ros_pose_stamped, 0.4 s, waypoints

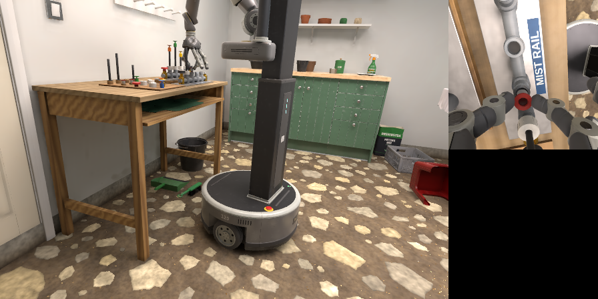R 499 -46 949, -6 0 -100, -100 0 6, 20, tips 0 -23 175, 30 94 176, 0 20 177, -30 102 174. Base. Camera -606 1357 999, 48 -81 -32, -85 -52 5
pose: {position: {x: 0.4989, y: -0.0461, z: 0.9486}, orientation: {x: 0.706, y: -0.708, z: -0.020, w: 0.021}}
gripper: {position: 0.0203}
thumb: {thumb_x: 0.0000, thumb_y: -0.0232, thumb_z: 0.1753}
index: {index_x: 0.0303, index_y: 0.0944, index_z: 0.1759}
middle: {middle_x: 0.0000, middle_y: 0.0204, middle_z: 0.1773}
ring: {ring_x: -0.0303, ring_y: 0.1019, ring_z: 0.1740}
base: {forward: 0.0000, left: 0.0000, turn_left: 0.000}

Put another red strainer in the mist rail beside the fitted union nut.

pose: {position: {x: 0.4991, y: -0.0461, z: 0.9321}, orientation: {x: 0.707, y: -0.707, z: -0.024, w: 0.027}}
gripper: {position: 0.0055}
thumb: {thumb_x: 0.0000, thumb_y: -0.0173, thumb_z: 0.1729}
middle: {middle_x: 0.0000, middle_y: 0.0100, middle_z: 0.1737}
ring: {ring_x: -0.0303, ring_y: 0.1085, ring_z: 0.1700}
base: {forward: 0.0001, left: 0.0000, turn_left: 0.000}
